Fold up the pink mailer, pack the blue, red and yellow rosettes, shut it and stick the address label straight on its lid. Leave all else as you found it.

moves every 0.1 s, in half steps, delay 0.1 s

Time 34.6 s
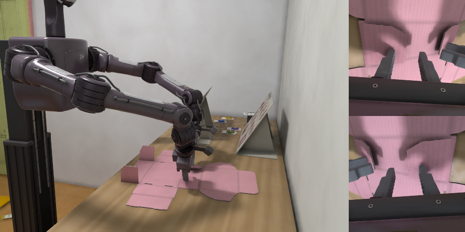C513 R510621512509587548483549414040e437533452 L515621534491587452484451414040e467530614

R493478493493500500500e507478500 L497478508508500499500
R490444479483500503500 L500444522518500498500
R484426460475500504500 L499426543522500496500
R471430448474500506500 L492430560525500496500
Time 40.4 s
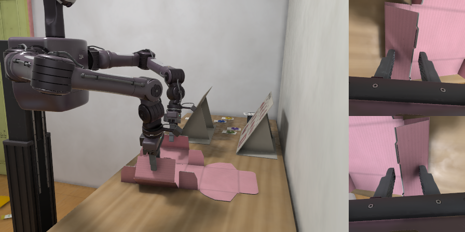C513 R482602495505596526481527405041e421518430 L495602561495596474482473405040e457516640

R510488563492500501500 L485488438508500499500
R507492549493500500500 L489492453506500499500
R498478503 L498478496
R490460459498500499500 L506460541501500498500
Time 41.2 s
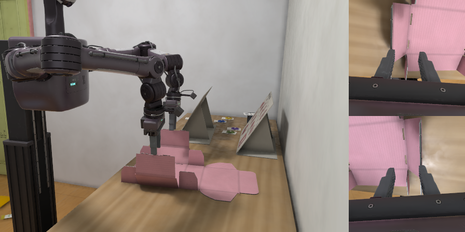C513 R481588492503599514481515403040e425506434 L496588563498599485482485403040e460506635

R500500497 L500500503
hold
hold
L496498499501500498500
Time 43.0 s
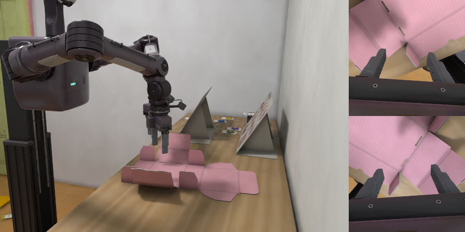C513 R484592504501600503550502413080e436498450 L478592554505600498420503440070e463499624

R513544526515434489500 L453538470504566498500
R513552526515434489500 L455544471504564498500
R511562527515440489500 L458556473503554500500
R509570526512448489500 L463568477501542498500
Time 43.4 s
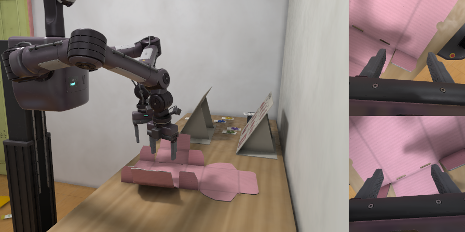C513 R488602510504599516586505449082e437503450 L468600547507600499401506486070e467501615

R506580523510460490500 L468574480501528498500
R502582521508472491500e515546517 L476572486501516498500
R500568510505486493500e512538518 L485558490500508500500e505532472
R498546503 L492540494
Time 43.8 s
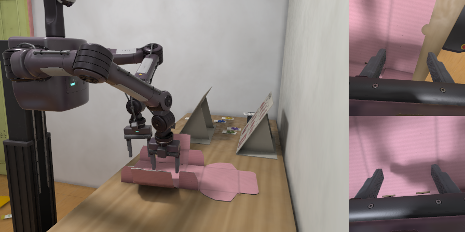C513 R490619515504597525598501479082e440513453 L461616543507600499401507510070e469510606

R496530499 L497522498500500500500
R497522500 L497510500
L500504500
hold
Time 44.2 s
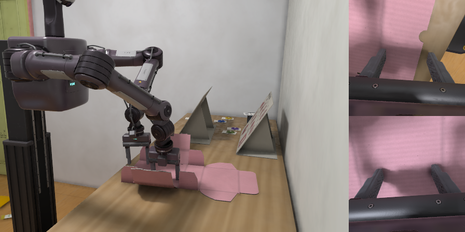C513 R490625516505596526598500480082e441516454 L460622542507600499401507511070e470513603

R496522499
hold
hold
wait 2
L500500503
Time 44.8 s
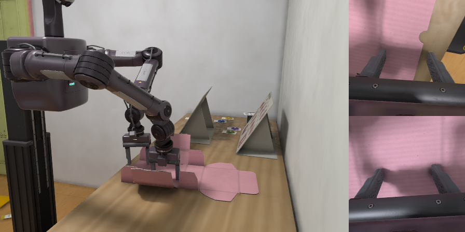C513 R490625516505596526598500480082e441517454 L460622542507600499401507511070e470514603

hold
hold
hold
L503510500
L506520499
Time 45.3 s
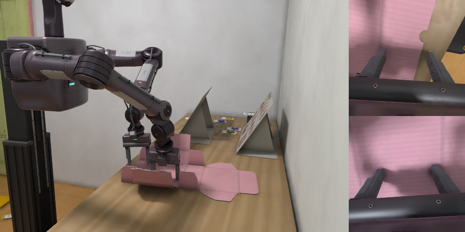C513 R490625516505596526598500480082e441517455 L460623542507600499401507511070e470514603

L508518499
L511508498
R494522501 L516504499
R493522500 L518502498
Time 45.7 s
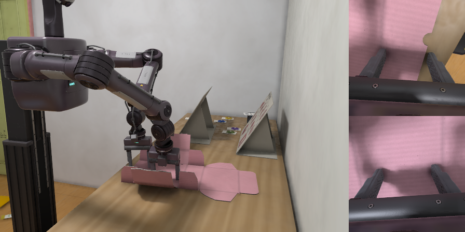C513 R490625516505596526598500480082e441517455 L462626542507600499401507511070e470516602

R492522501 L517502497
L514500498
L513500499492498497500
L513498499484498499500
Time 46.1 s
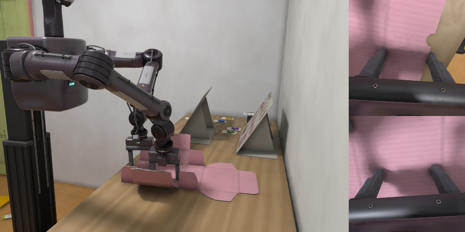C513 R490625516505596526598500480082e441517455 L463626541505600499401505512071e470516602

L513496499476498500500
L513496499471498499500
L514494498468498500500e483504581
L512492496467498499500e476504576
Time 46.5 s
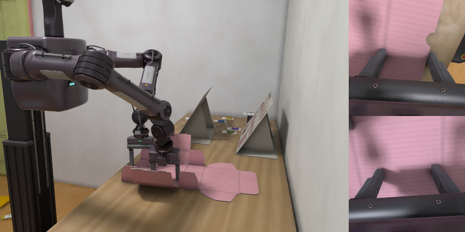C513 R490625516506596526598500480082e441517454 L463626542502599484401504511071e468517615

L512492494476510493500
L508490491488524486500
L507490490494528484500
L507490490497528483500
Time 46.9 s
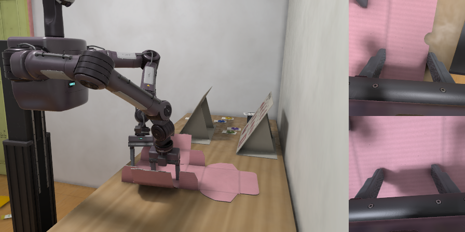C513 R490625516506597526598500480082e441517454 L464625541502595467402509519071e465517626

L508484491495522479500
L510478492494512477500
L516470494493500475500e491506528
L524462497494488477500e489506526
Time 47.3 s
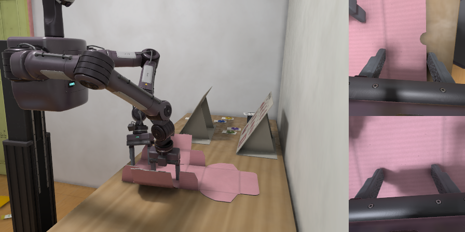C513 R490625516506596526598500480082e441517454 L463622540508593464408521534071e464516627

L532458496500482486500
L528462498510482500500
L535468495514480512500
L541474494515482520500
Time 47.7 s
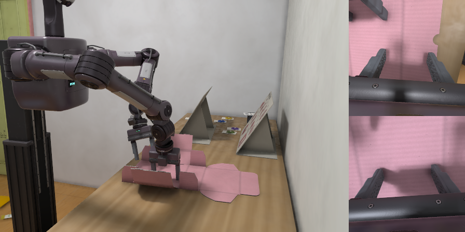C513 R490625516506597526598500480081e441516454 L469614539520592467408529524070e464514628

L543486494513490526500
L543498494509496528500
L533522494506500523500
L521546495503502517500
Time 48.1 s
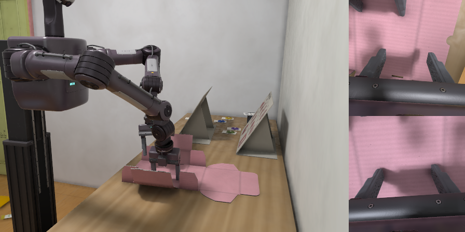C513 R490625516506596526598500480081e441516454 L478611538505597478402509518070e467511620

R492522501 L514558498502502511500e510526468
L510556500
L506544499
L502532501500500500500
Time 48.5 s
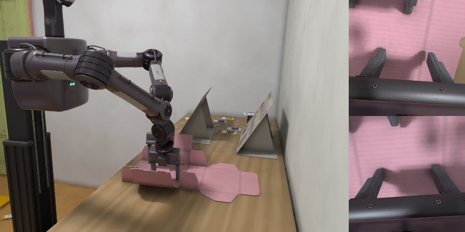C513 R490625516506596526598500480081e441517454 L482622537496598479402500519070e468517614

R494522501 L499526502
L500524500
L500526500
hold
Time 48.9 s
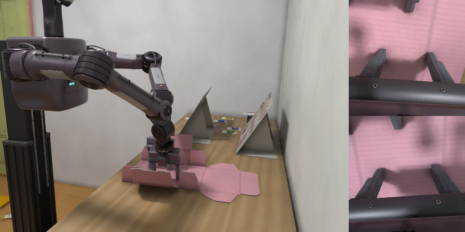C513 R490625516506596526598500480081e441517455 L482625537496598479402500519070e469519613

hold
L479496505503500500500
L459470510507498497500
L439458514514494490500
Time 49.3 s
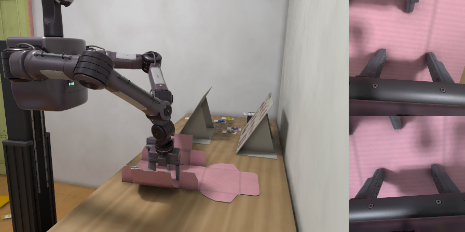C513 R490625516505596526598500480081e441517455 L481625537496598481402500519070e469519613

L427470520522490486500e505474472
L426500519522492489500e508488454
L435522516518494491500
L462520510
